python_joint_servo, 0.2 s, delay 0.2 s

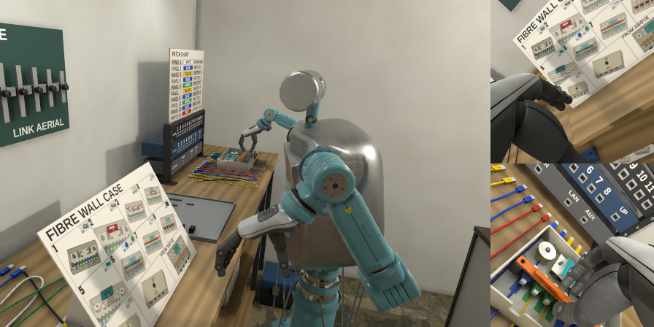R joints 126 125 -97 99 87 -68 -19, 299 -663 96, 0 -5 -100, 99 -16 1, 21, tips 16 29 124, 22 64 126, 4 65 126. L joints -25 55 92 120 89 -107 -5, 271 541 199, 0 0 -100, -100 0 0, 96, tips 15 12 123, 21 -106 124, 4 -106 125. Torso joints 211. Base. Camera 305 1091 574, 0 -95 -30, -100 -3 8
right.servo_j([2.202, 2.174, -1.691, 1.723, 1.527, -1.183, -0.333])
right.gripper.move(0.021)
right.move_thumb(0.016, 0.029, 0.124)
right.move_index(0.022, 0.064, 0.126)
right.move_middle(0.004, 0.065, 0.126)
left.servo_j([-0.432, 0.964, 1.598, 2.095, 1.561, -1.870, -0.087])
left.gripper.move(0.096)
left.move_thumb(0.015, 0.012, 0.123)
left.move_index(0.021, -0.106, 0.124)
left.move_middle(0.004, -0.106, 0.125)
torso.move(0.211)
base.move(0.000, 0.000, 0.000)

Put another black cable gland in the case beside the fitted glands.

right.servo_j([2.182, 2.115, -1.747, 2.020, 1.380, -1.149, 0.062])
right.move_index(0.022, 0.065, 0.126)
left.servo_j([-0.432, 0.964, 1.598, 2.094, 1.561, -1.870, -0.087])
